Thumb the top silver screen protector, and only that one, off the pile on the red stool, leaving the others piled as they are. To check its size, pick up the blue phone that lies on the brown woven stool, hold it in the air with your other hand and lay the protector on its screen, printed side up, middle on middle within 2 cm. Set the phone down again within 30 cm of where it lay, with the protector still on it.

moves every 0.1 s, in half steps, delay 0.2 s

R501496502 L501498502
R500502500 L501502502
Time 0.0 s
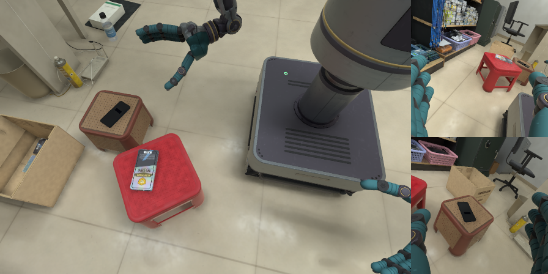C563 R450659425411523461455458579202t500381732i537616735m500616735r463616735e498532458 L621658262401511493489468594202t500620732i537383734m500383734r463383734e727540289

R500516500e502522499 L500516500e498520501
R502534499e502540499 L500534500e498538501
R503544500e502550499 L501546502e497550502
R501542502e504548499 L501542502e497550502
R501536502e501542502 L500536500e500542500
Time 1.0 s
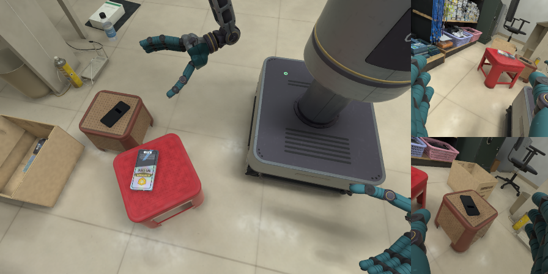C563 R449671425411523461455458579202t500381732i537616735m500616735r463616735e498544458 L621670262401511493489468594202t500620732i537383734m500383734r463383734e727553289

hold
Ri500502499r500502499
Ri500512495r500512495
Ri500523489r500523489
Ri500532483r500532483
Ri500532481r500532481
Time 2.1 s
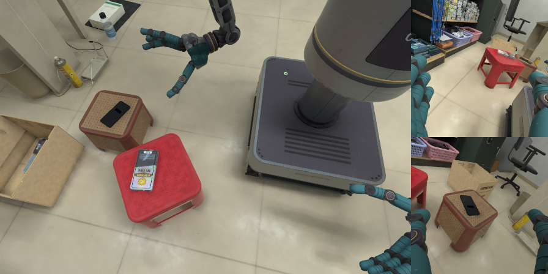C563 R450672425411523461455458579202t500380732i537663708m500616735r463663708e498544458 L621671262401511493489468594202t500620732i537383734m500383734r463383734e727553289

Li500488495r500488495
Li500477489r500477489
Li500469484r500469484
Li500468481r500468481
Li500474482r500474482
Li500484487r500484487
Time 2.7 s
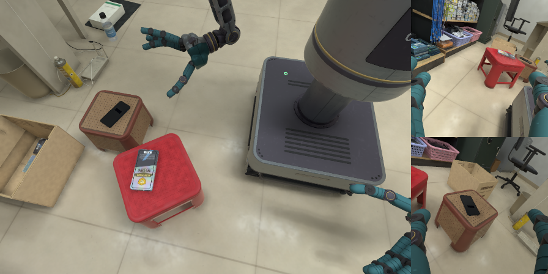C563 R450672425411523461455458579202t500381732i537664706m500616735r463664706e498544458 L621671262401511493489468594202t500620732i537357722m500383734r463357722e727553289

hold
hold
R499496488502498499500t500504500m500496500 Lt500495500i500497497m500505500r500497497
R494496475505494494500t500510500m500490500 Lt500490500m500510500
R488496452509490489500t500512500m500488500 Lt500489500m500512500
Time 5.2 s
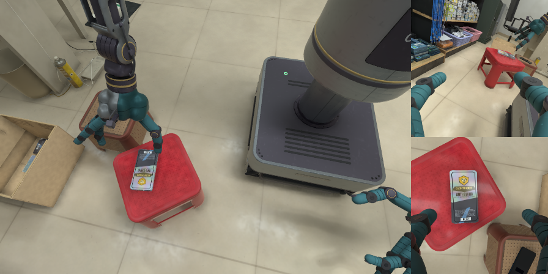C563 R430673330490593465401491506179t500395732i537664706m500603734r463664706e460488396 L621670262401511493489468594142t500587732i537338709m500417735r463338709e727553289

R488492494e507538554
Li500496496r500496496
hold
hold
hold
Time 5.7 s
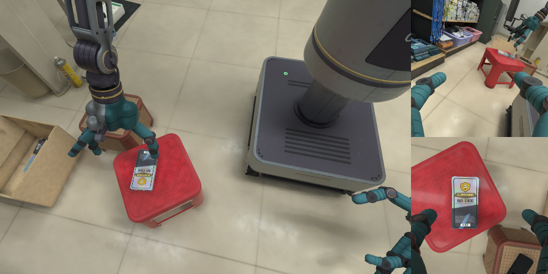C563 R428673327492594466400493504180t500395732i537664706m500603734r463664706e462496408 L621671262401511493489468594142t500587732i537339709m500417735r463339709e728553289

hold
R504494502500500500500 L501496502
L501494502
hold
R501496502
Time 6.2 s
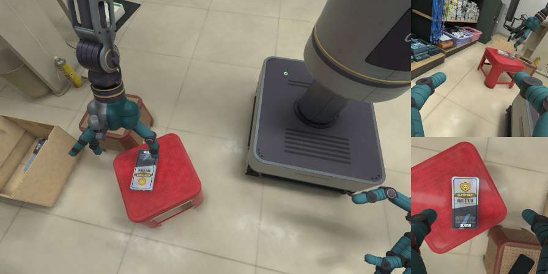C563 R428673327492594466400493504180t500395732i537664706m500603734r463664706e461495408 L621670263401511493489468594142t500587732i537339710m500417735r463339710e728552289

L503498500
Lt500499500i500497497m500501500r500497497
R498498497 Lt500493500m500507500
R489504491 Lt500488500m500512500
R473514480 Lm500512500
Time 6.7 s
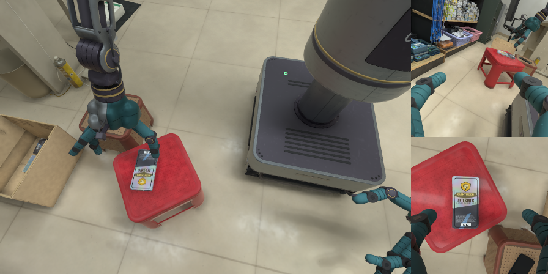C563 R428673326492594466400493504180t500395732i537664706m500603734r463664706e462496408 L622670263401511493489468594136t500584732i537340711m500420735r463340711e728552289

R459524470500502500500 Lt500492500m500510500
R446532463 Lt500495500m500505500
R440540457 Lt500495500m500504500
R447548464 Lt500505500
R462554475499504506500 Lt500496500i500498498m500515499r500498498
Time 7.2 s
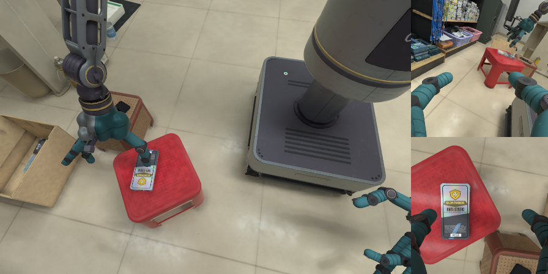C563 R415682317495594466400496504180t500395732i537664706m500603734r463664706e465516409 L622670263401512493489469594114t500574732i537340711m500432735r463340711e728552289

R479552488 Lt500498500i500495496m500501500r500495496
R490544497 Lm500498500
R496528501 Lt500496500m500494501
R497516500 Lm500496500
Lt500498500
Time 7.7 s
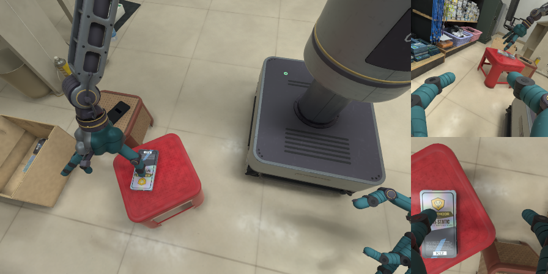C563 R412694315493594466400495505180t500395732i537664706m500603734r463664706e471533403 L622670263401512493489469594110t500571732i537336707m500434735r463336707e728552289

R503500500 Lm500499500
hold
hold
hold
hold
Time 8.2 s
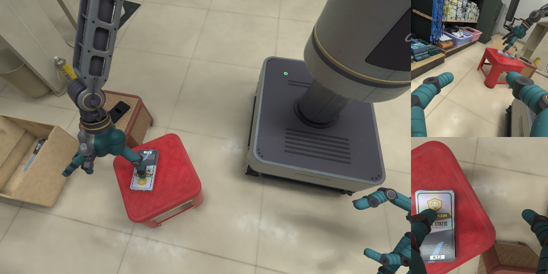C563 R412695315492594466400493506180t500395732i537664706m500603734r463664706e471533402 L622670263401511493489468594110t500570732i537336707m500433735r463336707e728552289

R500494500
R497494500
hold
R500494500
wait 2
R501498502
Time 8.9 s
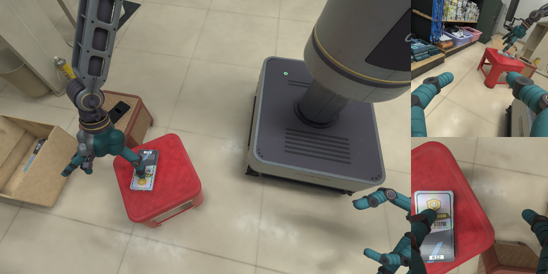C563 R411695315492594466400493506180t500395732i537664706m500603734r463664706e471533402 L622670263401511493489468594110t500570732i537336707m500433735r463336707e728552289

R501502502
R503504500
R502502499
hold
R500496500
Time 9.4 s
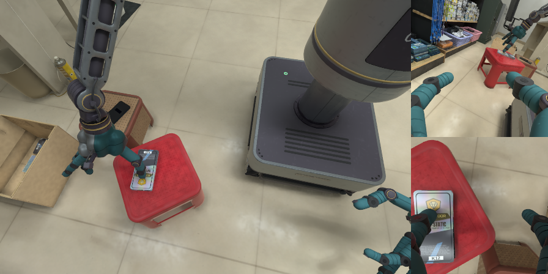C563 R411696315492594466400494506180t500395732i537664706m500603734r463664706e472535401 L622670263401511493489468594110t500570732i537336707m500433735r463336707e728552289

R501496502
hold
hold
R500498500
R500500500
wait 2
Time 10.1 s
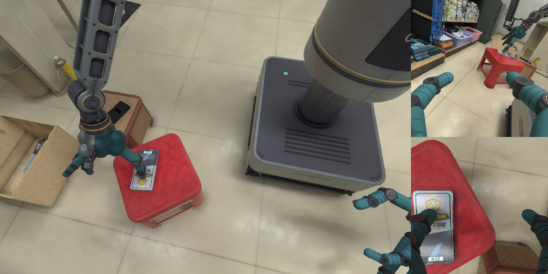C563 R411697315492594466400494506180t500395732i537664706m500603734r463664706e472535401 L622670263401511493489468594110t500570732i537336707m500433735r463336707e728552289

R501498509 Lt500497500m500503500
R503498515 Lt500495500m500505500
R502498520
R501498522 Lt500495500m500504500
R501498522 Lt500494499i500503502m500509499r500503502
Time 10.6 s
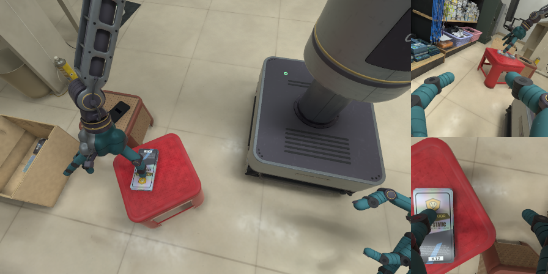C563 R411697317492594466400494506180t500395732i537664706m500603734r463664706e472535403 L622670263401511493489468594103t500567732i537336707m500436735r463336707e728552289

R503498518 Lt500498500i500500499m500502500r500500499
Lt500494499i500502502m500509499r500502502
R501498504 Lt500501500i500498498m500497500r500498498
Lt500501500
Li500499499r500499499
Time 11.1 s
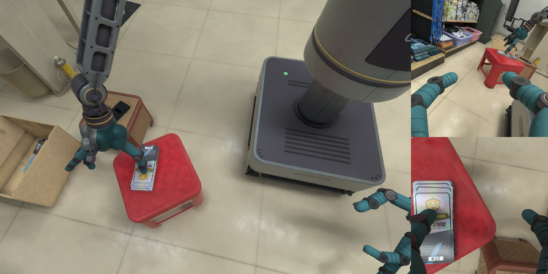C563 R412697320492594466400494506180t500395732i537664706m500603734r463664706e472535406 L622670263401511493489468594090t500562731i537337707m500444734r463337707e728552289

R500498503 Lt500497500m500503500
R500498510 Lt500495500
R501496519
R502496523 Lt500495500m500505500
R503496525 Lt500495500
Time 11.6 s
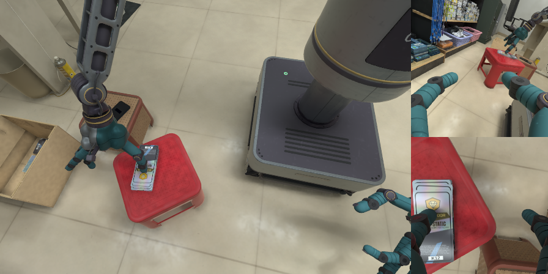C563 R411697323492594466400494506180t500395732i537664706m500603734r463664706e472534407 L622670263401511493489468594088t500559732i537336706m500444734r463336706e728552289

R505498524 Lt500494499i500503503m500509499r500503503
R502498520e500496507 Lt500499500i500500501m500501500r500500501
R502498513 Lt500494499i500502502m500509499r500502502
R501498504 Lt500500501i500499499m500498501r500499499
hold
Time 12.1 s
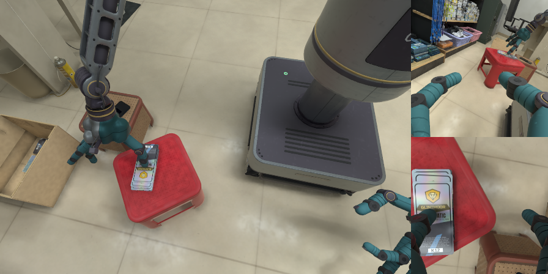C563 R412697327492594466400494506180t500395732i537664706m500603734r463664706e472533411 L622670263401511493489468594074t500554731i537338709m500451734r463338709e728552289

Li500495495r500495495
Lt500497500i500496496m500503500r500496496
R500498507 Lt500495500m500505500
R501498512 Lt500495500
R500498517 Lt500495500m500505500
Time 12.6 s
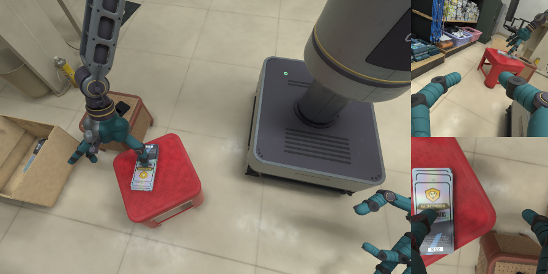C563 R412697328492594466400494506180t500394732i537664706m500603734r463664706e472533411 L622670263401511493489468594072t500552732i537340711m500452735r463340711e728552289

R501498519 Lt500497499m500504499
R502498520 Lt500490498i500499499m500515497r500499499
R502498516 Lt500498500i500495496m500503500r500495496
R501498509 Lt500491499i500499499m500512498r500499499
Lt500502501i500494494m500493502r500494494
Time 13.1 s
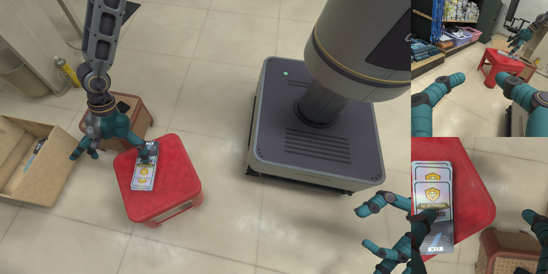C563 R412697332492594466400494506180t500394732i537664706m500603734r463664706e472533415 L622670263401511493489468594053t500544731i537342712m500463733r463342712e728552289

Li500497497r500497497
hold
R501496502t500503500m500497500 Lt500498500m500503500
R501488502t500509500m500491500 Lt500492500m500505500
R502478503t500512500m500488500 Lt500490500
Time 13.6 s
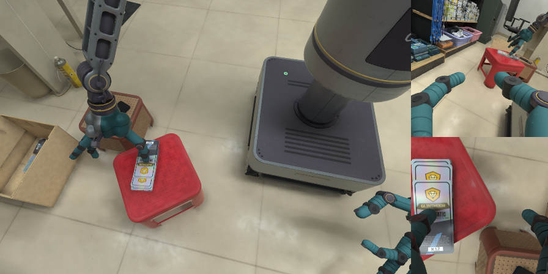C563 R412697332492594466400494506179t500395732i537664706m500602734r463664706e472533415 L622670263401511493489468594060t500545732i537336707m500457735r463336707e728552289

R517468513t500510500m500488500 Lt500496500m500505500
R539466526499500498500t500507500m500488500 Lt500496500m500505500
R559478544499500496500t500505500m500487500 Lt500501500m500501500
R573490553500498493500t500505500m500488500 Lt500494499i500503503m500508498r500503503
R580498556499498491500t500507500m500487500 Lt500498500i500499500m500502500r500499500
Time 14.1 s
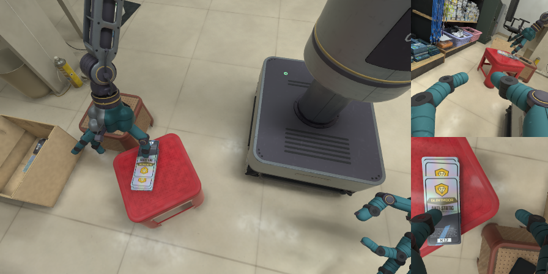C563 R419691338492594466400493507148t500408732i537664706m500584734r463664706e469521421 L622670263401511493490468594044t500537732i537336707m500465734r463336707e728552289

R577500555499498491500t500508500m500487500e511488549 Lt500496499i500502502m500508498r500502502
R567508545499498491500t500509500m500495500 Lt500490497i500506505m500515495r500506505
R551516533t500510500m500495500 Lt500501501i500500499m500498501r500500499
R530524518501500494500t500510500m500497500 Li500495496m500494502r500495496
R511524509t500510500 Li500494494r500494494
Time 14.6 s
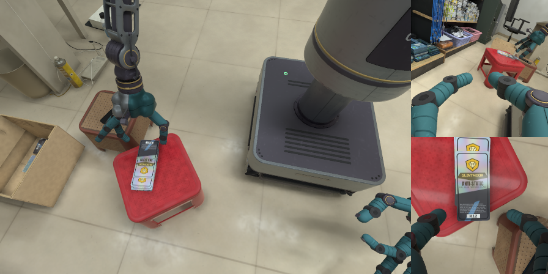C563 R438694351496594465400498506122t500419732i537664706m500570734r463664706e471516431 L622670263401511493490468594029t500531730i537344714m500474732r463344714e728552289

R504522502t500510500 Li500494494r500494494
R501516502t500501500i500499501m500494500r500499501 Lt500501500i500494494r500494494
R502506499t500509500i500492506m500480499r500493506 Li500493494r500493494
Rt500502500i500499500m500500501r500499500 Li500493494r500493494
Rt500503500i500502499m500505501r500501499 Li500494494r500494494
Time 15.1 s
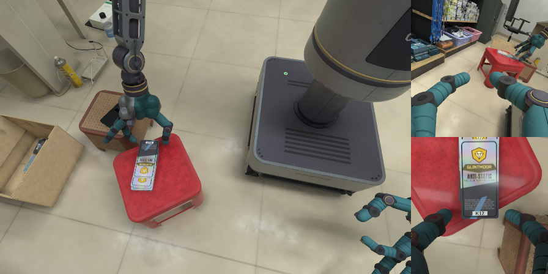C563 R439699352498594466400500506100t500429732i537660710m500557734r463661709e473523432 L622670263401512493489468594039t500535732i537340710m500468734r463340710e728552289

Li500498498r500498498
Li500499499r500499499
hold
hold
R500496497
hold
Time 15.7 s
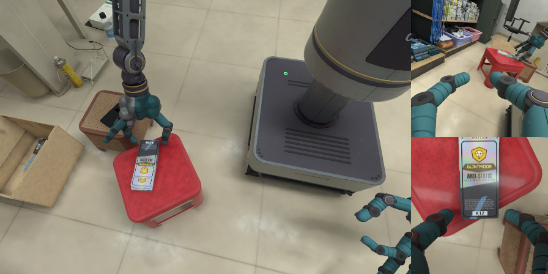C563 R439699352498594466400500506108t500430732i537664706m500566735r463664707e473523432 L622670263401511493489468594039t500535732i537336707m500468734r463336707e728552289

hold
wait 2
R498496501t500505500m500495500
hold
R498496501
Rt500505500m500495500
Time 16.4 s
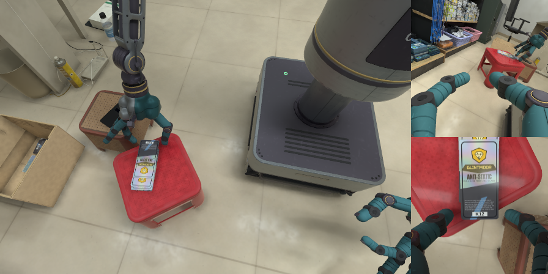C563 R438699351498594466400500506102t500433732i537664706m500563735r463664707e473523432 L622670263401511493489468594039t500535732i537336707m500468734r463336707e728552289

Rt500505500m500495500
Rm500495499
Rt500505499m500495499
Rt500505500m500495500
Rt500505500m500495500
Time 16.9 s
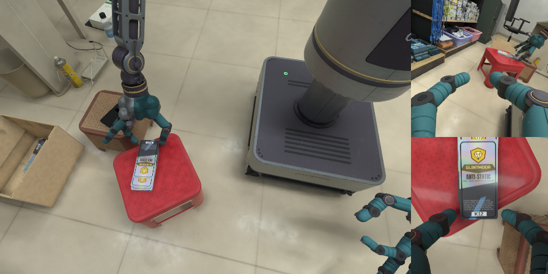C563 R438699351498594466400500506090t500439732i537664706m500557735r463664707e473523432 L622670263401511493489468594039t500535732i537336707m500468734r463336707e728552289

Rt500505500m500495500
Rt500505500m500495500
Rt500505500m500495500
Rt500505500m500495500
Rt500505500m500495500
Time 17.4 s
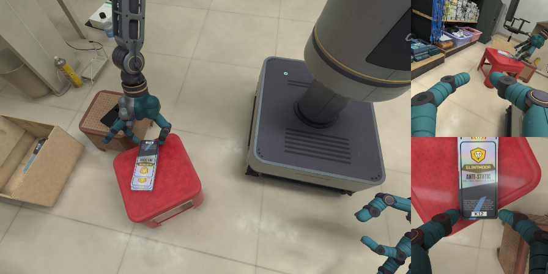C563 R438699351498594466400500506076t500446732i537664706m500550735r463664707e473523432 L622670263401511493489468594039t500535732i537336707m500468734r463336707e728552289

Rt500505500m500495500
Rt500505500m500495500
Rt500505500m500495500
Rt500505500m500495500
Rt500505500m500495500
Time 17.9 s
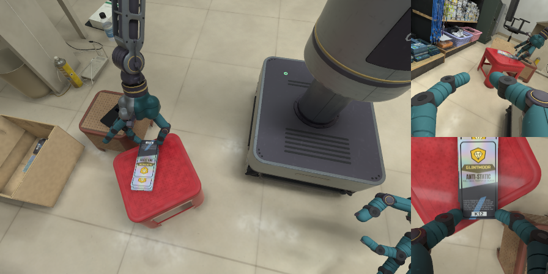C563 R438699351498594466400500506063t500451732i537664706m500543735r463664707e473523432 L622670263401511493489468594039t500535732i537336707m500468734r463336707e728552289

Rt500505500m500495500
Rt500505500m500495500
Rt500505500m500495500
Rt500503499i500499501m500495499
Rt500510497i500493506m500485495r500493506
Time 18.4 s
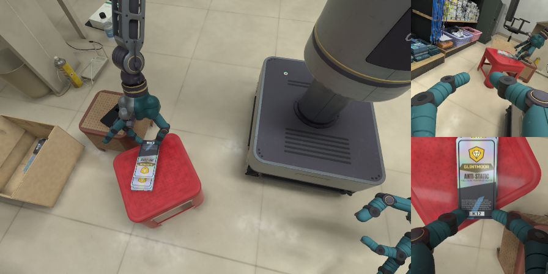C563 R438699351498594466400500506052t500457732i537664706m500538735r463664707e473523432 L622670263401511493489468594039t500535732i537336707m500468734r463336707e728552289

Rt500516495i500490508m500475491r500490508
Rt500519494i500490508m500472490r500490508
R500494500i500490508r500490508 L498496501
R500484500i500490507r500490507 L491490501503500500500
R501470502i500489507r500489507 L481484504508500501500
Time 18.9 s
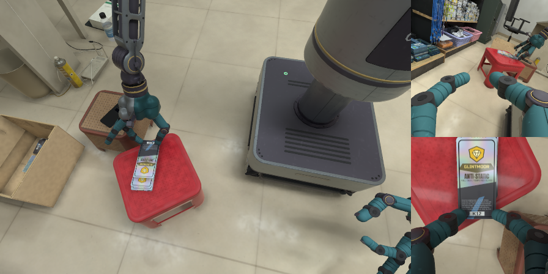C563 R438699351498594466400500506052t500457732i537655714m500538735r463655714e473523432 L622670263401511493489468594039t500535732i537336707m500468734r463336707e728552289

R502446499i500489507r500489507 L467476506512498503500
R502424496500496500500i500489507r500489507 L455468510518498504500
R508412484502490499500i500489506r500489506e482428503 L441460513522498504500
R516410471500482497500i500489506r500489506e486434501 L430454516528498505500
R526416454500474497500i500490505r500490505e489446495 L426450517529498506500
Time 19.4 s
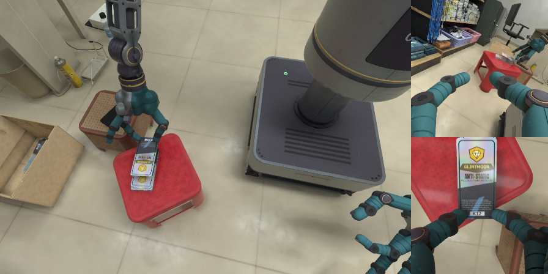C563 R438687351497594466400499505052t500457732i537638725m500538735r463638725e468507431 L613665264401510493489457590040t500535732i537336707m500468734r463336707e727548285

R531418443502466499500i500491504r500491504e493460497 L426448517529498506500
R536422437502462499500e493468490 L426448517529498506500
R536424437502462499500e493472487 L426448517529498506500
R536424434502462499500e493474480 L426448514527496507500
R535424435503464498500 L426450517527496507500
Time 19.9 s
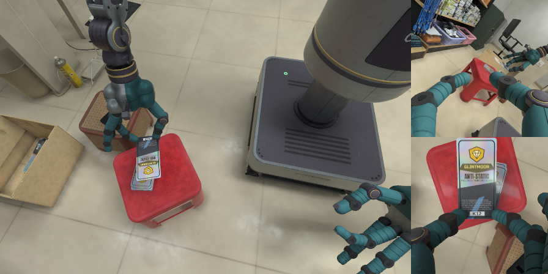C563 R446665338505594468403498477052t500457732i537625732m500538735r463625732e465491427 L592652268401508492489433574040t500535732i537336707m500468734r463336707e723542279

R536422434500464497500 L424448518527498507500
R535424435500462497500 L426450517529498506500
R536424437502462499500 L425446515529498506500
R534424434502464499500 L426448517529498506500
R536424434502464499500 L426448517528496505500e471498484
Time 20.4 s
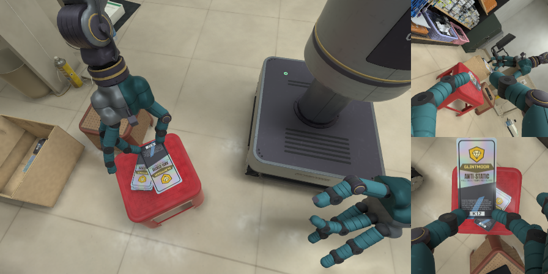C563 R455646321515595473416498446052t500457732i537624732m500538735r463624732e463481419 L571639272401505491491415552040t500535732i537336707m500468734r463336707e716540275

R536424437502462499500 L426448517528496505500
R535422435502462499500 L427448518529496506500
R535420433502464499500 L426448517527498507500
R536424434502464499500 L427450515527498507500
R536426437502464499500 L430450516528496505500
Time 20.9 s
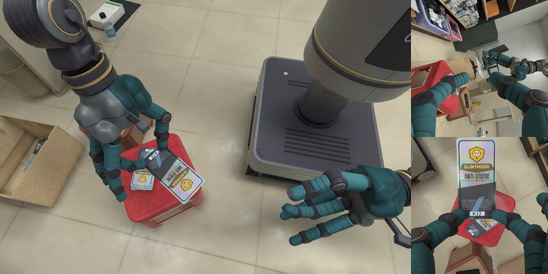C563 R465624303522596482442498419052t500457732i537624732m500538735r463624732e461473406 L548624277401503489494403523040t500535732i537336707m500468734r463336707e709539272

R534428441502466499500 L439456514525496504500
R530436446502470499500 L449462512518498504500
R522456462502478499500 L466474507512498503500
R515472477500488500500 L477480506510498503500
R509484491500494500500 L489488505
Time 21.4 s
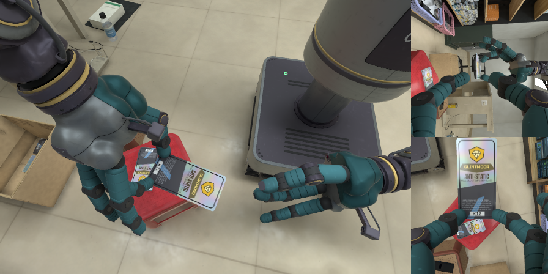C563 R473608289526596491468500405052t500457732i537624732m500538735r463624732e461468393 L533615280401502487498400502040t500535732i537336707m500468734r463336707e703542271

hold
hold
hold
hold
hold
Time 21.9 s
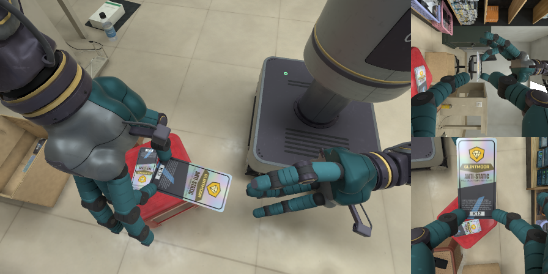C563 R474606287526596492470500405052t500457732i537624732m500538735r463624732e461468392 L531613280401502487498400500040t500535732i537336707m500468734r463336707e702542271

hold
R502496503
hold
L503496500
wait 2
L488496501t500495500m500504500
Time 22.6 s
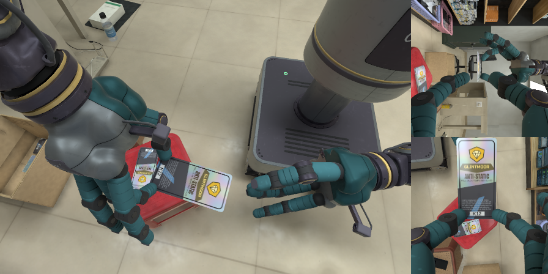C563 R474607288526596492470500405052t500457732i537624732m500538735r463624732e461468392 L531613280401502487498400500040t500535732i537336707m500468734r463336707e702542271

L474498499
L456498497t500495500m500504500
R501496502 L448498496t500495500m500504500
L442498495t500496500m500504500
L445498495m500504500
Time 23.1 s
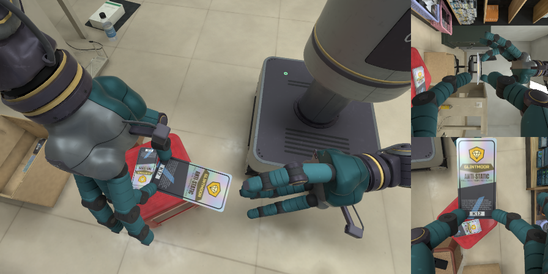C563 R474607288526596492470500405052t500457732i537624732m500538735r463624732e461468392 L524614280401501487499400500031t500531732i537336707m500471734r463336707e695545271

L456498497t500497499i500501501m500504499r500501501
L470498497t500491497i500505505m500512496r500505505
L487498499t500499500i500501500m500501500r500501500
Lt500495499i500503502m500507498r500503502
Lt500504502i500495496m500495503r500495496
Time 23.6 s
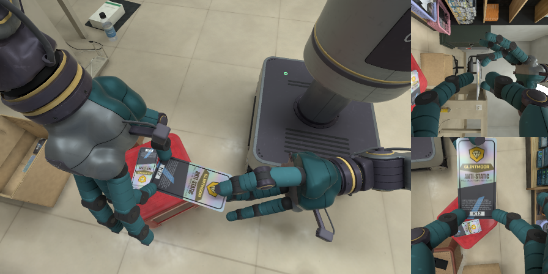C563 R474607288526596492470500405052t500457732i537624732m500538735r463624732e461468392 L512614279401501487499400500013t500523730i537339710m500481732r463339710e686547271

Lt500503501i500496497m500496502r500496497
Lt500500501i500492493m500498502r500492493
Lt500496501m500504501
Lt500496500m500505500
Lt500495500m500505500
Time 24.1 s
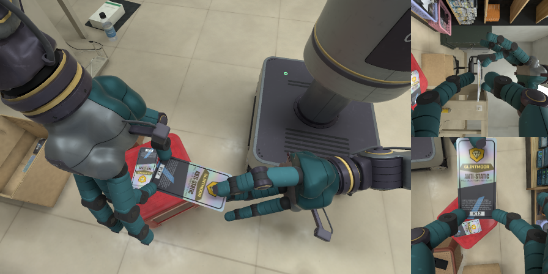C563 R474607288526596492470500405052t500457732i537624732m500538735r463624732e461468392 L512614279401502487498400500019t500525732i537338708m500478735r463338708e687547272

Lt500495500m500506500
Lt500495500
Lt500495500m500505500
Lt500495500m500506500
Lt500495500
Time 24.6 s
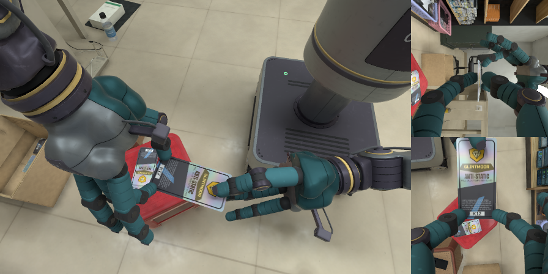C563 R474607288526596492470500405052t500457732i537624732m500538735r463624732e461468392 L512614279401502487498400500003t500517732i537336707m500486735r463336707e687547272

Lt500499500m500503499
Lt500496498i500503503m500508496r500503503
Lt500492496i500509507m500514493r500509507
Lt500490495i500510508m500516492r500510508
Rt500518495 Lt500489496i500510508m500516493r500510508
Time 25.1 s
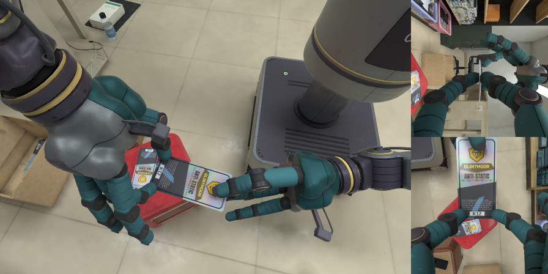C563 R474606288526596492470500405052t500457732i537624732m500538735r463624732e461468392 L512614279401502487498400500000t500515732i537339709m500489735r463339709e687547272

Rt500511497i500510495m500482494r500510495 Lt500490496i500510508r500510508
Rt500497499i500522488m500501498r500527485 Li500510507r500510507
Rt500487500i500530482m500514500r500532482 Li500511507r500511507
Rt500486500i500524485m500517500r500527482 Li500511507r500511507
Ri500517487m500516501r500517487 Li500511506r500511506
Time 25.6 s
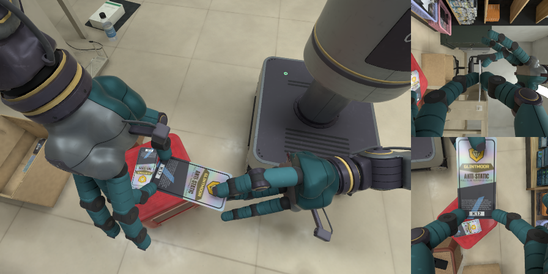C563 R474607288526596492470500405056t500455732i537643722m500539734r463647720e461468392 L512614279401502487498400500000t500514732i537356722m500490734r463356722e687547272

Rt500494500i500512490m500507500 Li500511506r500511506
Rt500498500m500502500
Li500508504r500508504
Ri500502499 Li500507503r500507503
hold
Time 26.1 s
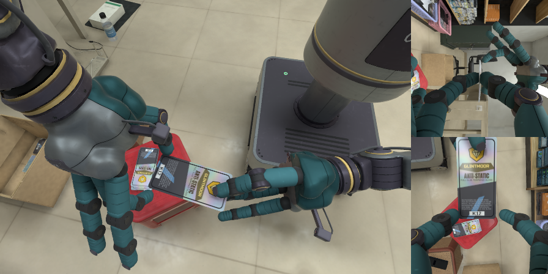C563 R474607288526596492470500405082t500444732i537663707m500554735r463664707e461468392 L512614279401502487498400500000t500514732i537369729m500490734r463369729e687547271

hold
R491492504t500494500m500505500
R476486508t500489500m500511500e497524520
R451480518500502500500t500484500m500516500e493568549
R435480530500508500500t500481500m500518500e495600568
